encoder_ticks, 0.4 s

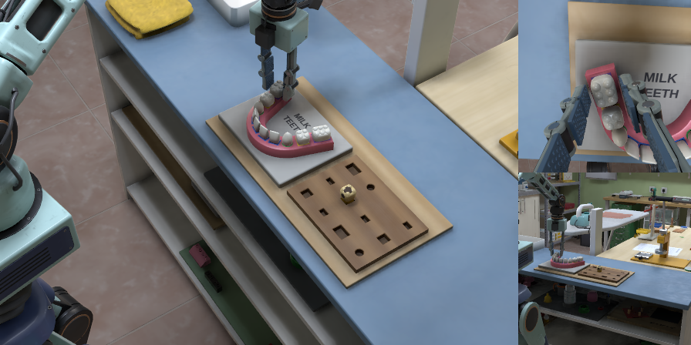R joints -18 65 -31 70 35 54 -24, 647 20 72, 0 1 -100, 11 -99 -1, 38. Torso joints 397. Base. Camera -233 -851 1239, 45 48 -76, 71 -70 -2
1838,2790,1701,2842,2448,2665,1774,38,397,0,0,2048

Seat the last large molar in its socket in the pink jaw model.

1828,2732,1688,2863,2425,2700,1782,38,397,0,0,2048
